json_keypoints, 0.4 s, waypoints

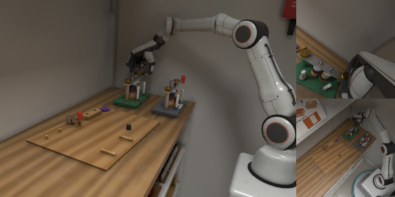R 745 -227 976, 0 -1 -100, 100 9 -1, 14, tips 25 41 154, 25 90 157, 9 61 105, -14 57 94, -30 55 85. Base. Camera 168 930 1276, 39 -87 -31, -90 -43 9
{"arm": {"points": [745.7, -225.0, 1095.8, 728.4, -228.3, 975.9, 762.0, -225.1, 975.7], "thumb": [24.8, 40.6, 154.5], "index": [24.7, 89.9, 156.7], "middle": [9.1, 61.4, 105.3], "ring": [-13.9, 57.2, 93.8], "little": [-30.3, 55.3, 84.6]}, "base": [0.0, 0.0, 0.000]}

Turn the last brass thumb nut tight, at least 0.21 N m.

{"arm": {"points": [745.0, -226.1, 1095.4, 735.0, -225.0, 975.4, 754.8, -227.8, 975.4], "thumb": [24.8, 47.4, 152.4], "index": [25.7, 83.8, 153.7], "middle": [9.1, 61.3, 97.7], "ring": [-13.9, 57.3, 87.4], "little": [-29.1, 56.8, 78.6]}, "base": [0.0, -0.1, 0.000]}
